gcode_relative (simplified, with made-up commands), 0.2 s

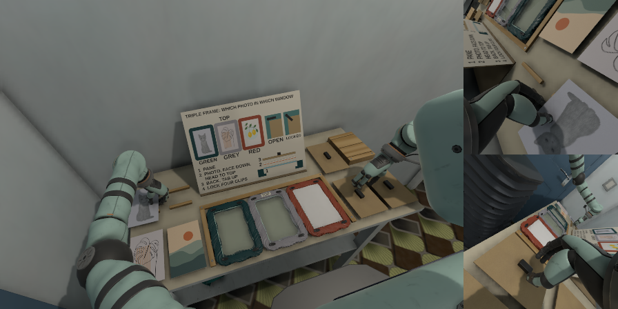R 377 -296 63, 0 1 -100, -1 100 1, 30, tips 13 18 104, 17 61 105, 3 61 105. L 566 390 17, 6 43 -90, 1 90 43, 13, tips 12 -27 106, 18 -52 105, 3 -51 106. Base. Camera 82 198 659, 69 -14 -71, -27 -96 -7

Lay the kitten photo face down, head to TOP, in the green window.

T1 G91 G1 X0.0 Y0.0 Z0.0 A0.0 B0.0 C0.0 S30.3
T2 G91 G1 X0.5 Y1.3 Z0.9 A4.7 B-0.4 C0.5 S0.0
